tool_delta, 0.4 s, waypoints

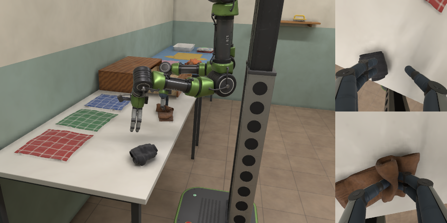R -4 613 1593, 3 99 15, 18 -15 97, 3, tips 0 -8 140, 12 12 143, -12 11 143. L -128 505 1108, -14 99 -2, -15 0 99, 59, tips 0 39 146, 12 -38 147, -12 -38 146. Base. Camera 642, 1 37 93, 100 -3 0

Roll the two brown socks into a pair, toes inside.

R500507501494500500497t500519490i500483493m500482492 L500500500500500500501t500500500i500500500m500500500 B500500500
